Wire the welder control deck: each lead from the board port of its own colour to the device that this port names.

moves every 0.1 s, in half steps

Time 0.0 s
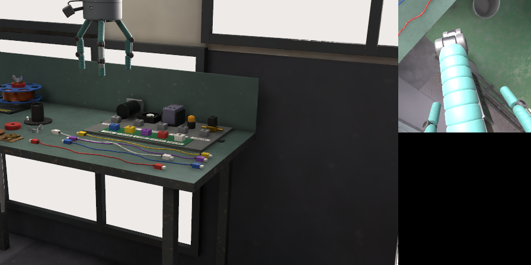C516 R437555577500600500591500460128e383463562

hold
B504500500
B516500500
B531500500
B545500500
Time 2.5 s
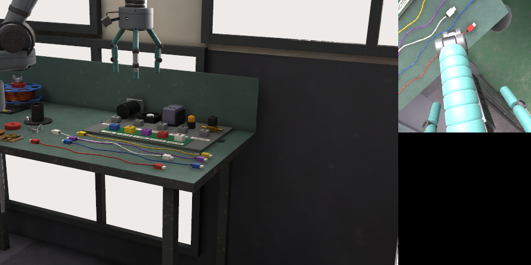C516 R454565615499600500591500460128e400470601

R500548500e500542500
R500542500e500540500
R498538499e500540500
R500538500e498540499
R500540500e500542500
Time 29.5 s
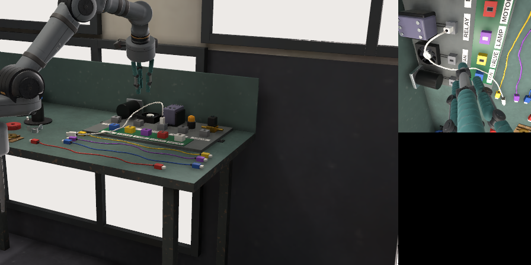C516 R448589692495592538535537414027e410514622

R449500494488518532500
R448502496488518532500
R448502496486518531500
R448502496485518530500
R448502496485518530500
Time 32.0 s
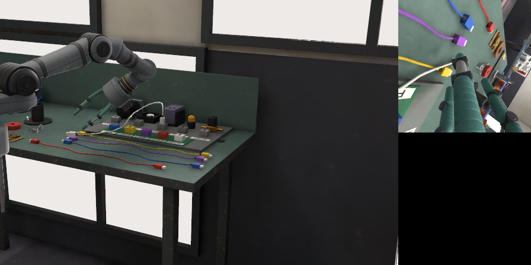C516 R396620688424565500467462414060e416548648

hold
hold
R487506498500502500465
R474516498500504500500
R467522499500508500500
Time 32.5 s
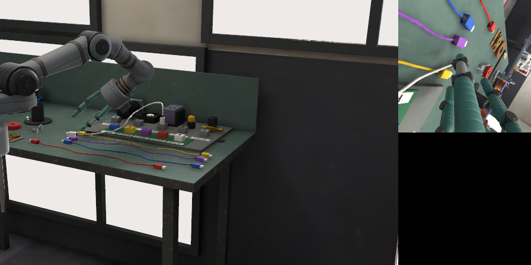C516 R393622688424565502466462414055e415545648

R468526497499508502500e493484496
R476524494499506502500e500496496
R485522494
R490518497500502500500
R491514500
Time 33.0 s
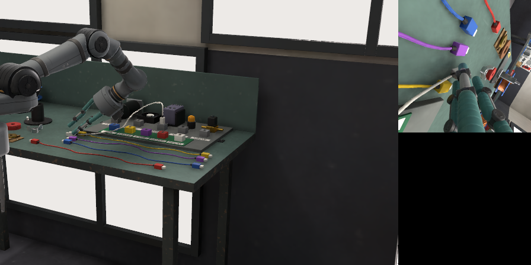C516 R387628687423564505462461416025e414544648

R496512498
R499510497
R501508498
hold
R502504501500500500490
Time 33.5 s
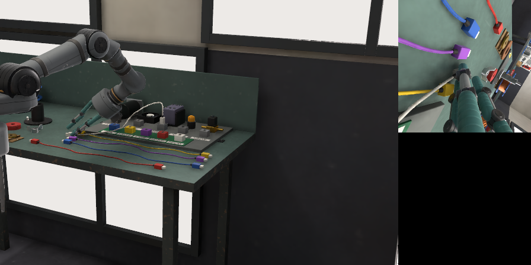C516 R386630687423564505462461416024e414545648

R502504501500500500490
R502504501501500498490
R502504501501500498490
R502504501498500499491
R502504501498500499491
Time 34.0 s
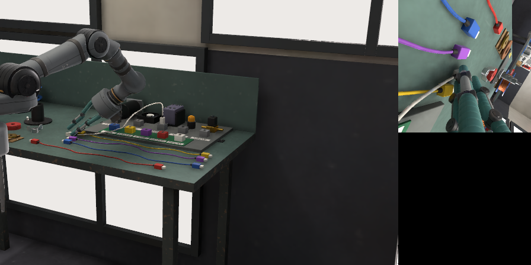C516 R386630687423564506462461416017e414544648

R502502501500498500491
R502492501
R502478501
R500466500
R501464498
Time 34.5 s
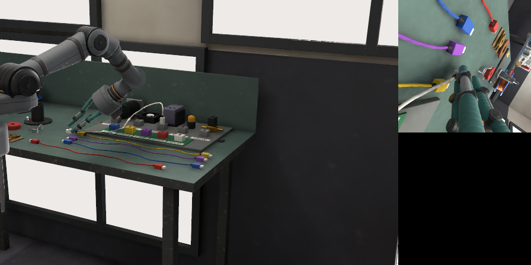C516 R386626687423564505462462416017e413542647

R501476498500500500500
R500492500
hold
hold
R505480498504500497500
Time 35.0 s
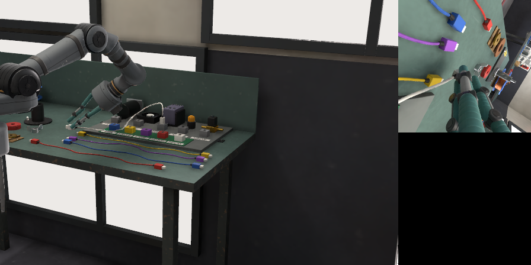C516 R386623687423564505462462416017e413540647

R513460497507498495500
R516438495514496489500
R518426496522492484500
R521418495526490480500
R526418493527488478500
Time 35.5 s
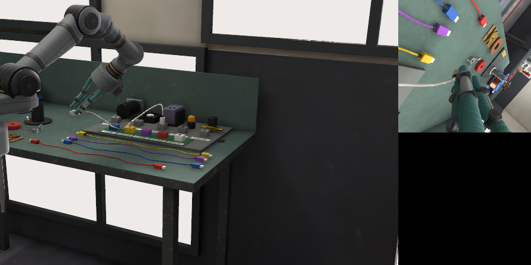C516 R391606686432572513463481409017e409523637

R539426491525488477500
R552438491525488477500
R564456490525488477500
R573474488523488476500
R576486487522486475500
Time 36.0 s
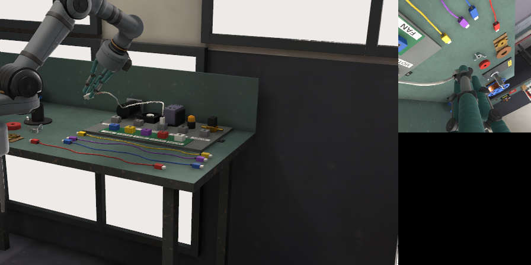C516 R406591683447581525472511405017e406512625

R578494488522486475500
R577498490521486472500
R576496487519488472500
R576496487520488470500
R576498487520486470500
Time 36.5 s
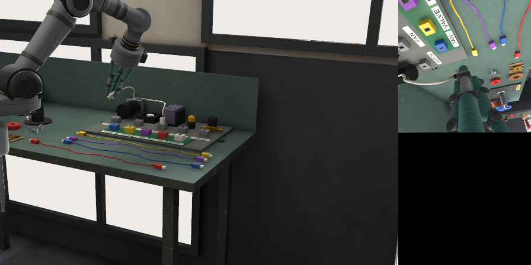C516 R426590680465587535491534406017e409510617

R578498488515486470500
R578496488515486470500
R576498487514486469500
R576498487514486469500
R576498487512486468500
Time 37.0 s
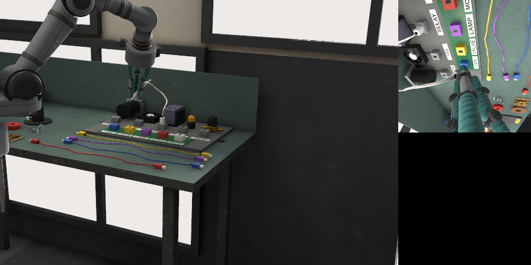C516 R447589676485589544515546413017e412509610

R575500489510486467500
R575500489510486467500
R575500489508486466500
R576502487508486466500
R573506488507486465500
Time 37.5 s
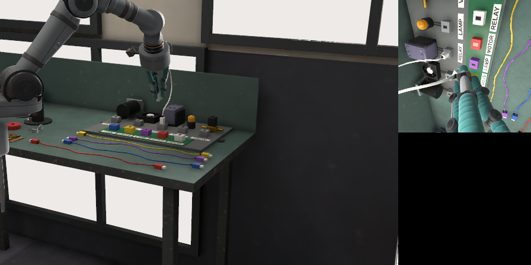C516 R468590673505586551541544421017e416510606

R568522490505486464500
R560540493505488464500
R543566495503490472500
R527582496501494480500
R513582497501498489500e529532497
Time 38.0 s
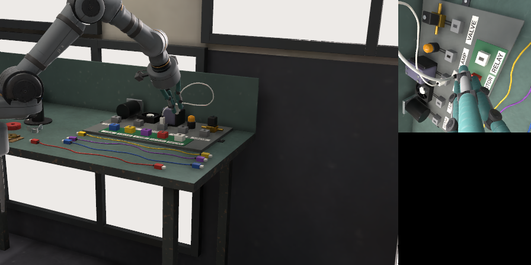C516 R482603671522581555560533427017e421514604

R504568497
R501550498
R500536500
R499526502
R500518500
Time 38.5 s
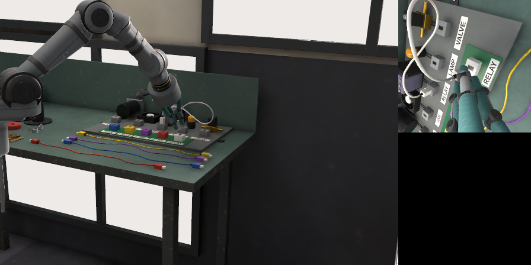C516 R483616670524580555561532427017e426521604

hold
R500502500
hold
hold
hold
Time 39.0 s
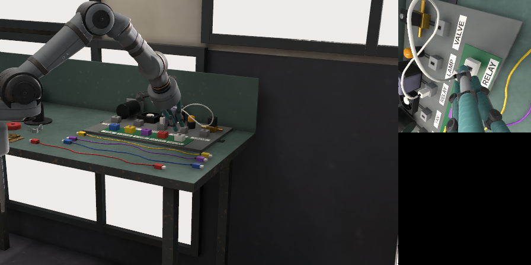C516 R483617670524580555561532427017e427521604

hold
R499506497
R500510496499498497500
R503510499
R504510502
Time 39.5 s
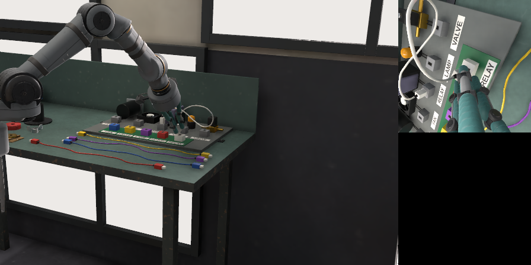C516 R483619670524580555562531428017e427522604

R506508505
R506506505
R504506502500496500500
R498506499500490500500
R497506496
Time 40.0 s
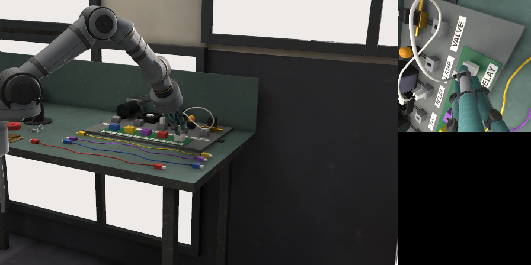C516 R484620670522580556565531430017e429524604

R496506495499500502500
R496506495499510502500
R496506498499518502500
R498508499
R499510502
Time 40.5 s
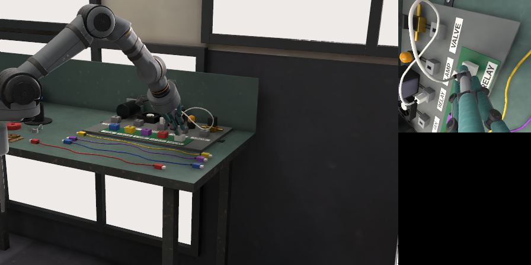C516 R484620670527580554559531425017e427524605

R500512500499496502500
R500514500497492501500
hold
R498514499
hold
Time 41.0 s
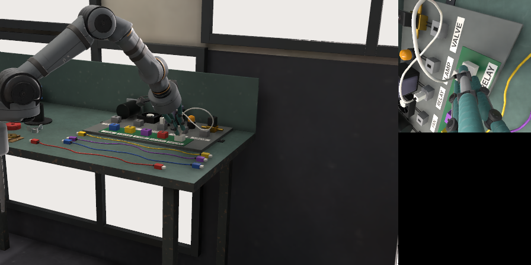C516 R484620670525579555562531428017e428524604

hold
R500522500
R500528500496498503500
R501532498496496503500
R500536500496494503500
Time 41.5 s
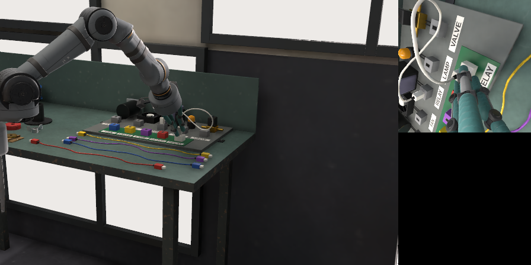C516 R484622670523579557563532429017e429526604

R501532503496504503500
R499524502496512503500
R500524500495504502500
R503526499495490502500
R503526499496496503500
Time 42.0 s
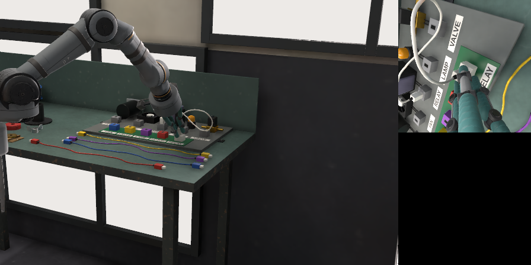C516 R484623670523579557564532430017e430527604

R500524500496508503500
R500514500495506502500
R501502498
R503496499496498503500
R501492498
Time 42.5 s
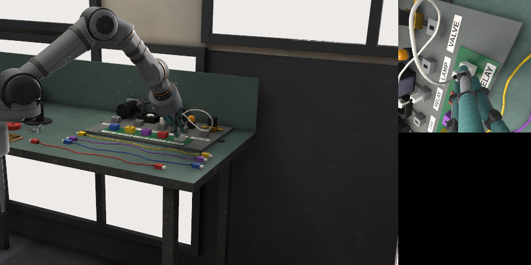C516 R484623670523580555562531428017e429525605

hold
R501492498
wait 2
R501496498
R501500498501500498510
hold
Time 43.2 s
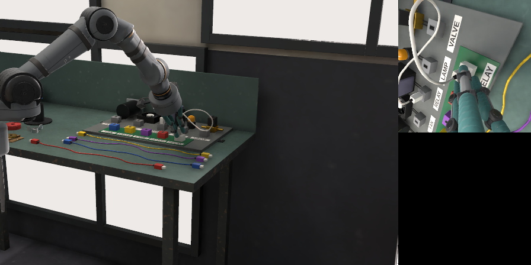C516 R484622670524580554562531428021e429525605

hold
hold
R497500501
R495486493
R491466482
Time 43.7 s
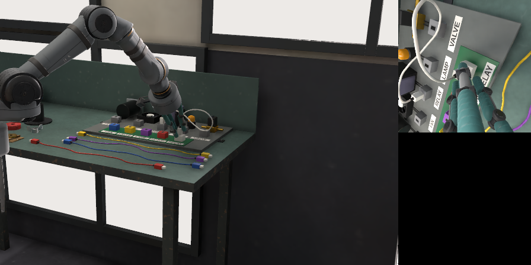C516 R484620669524580555562530428027e428524604

R487444469
R483428462
R482418457
R481416454
R481426459491494495500
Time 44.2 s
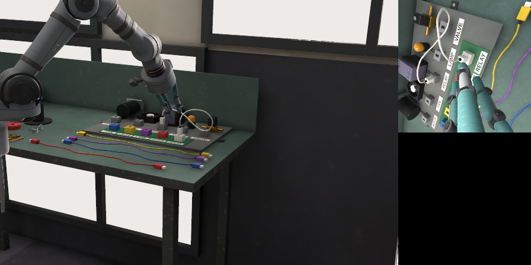C516 R480602659525580555562530428027e419510594

R484442465482488486500
R486458475478484482500
R489470478473484482500
R489478478472482481500
R489484477473482482500
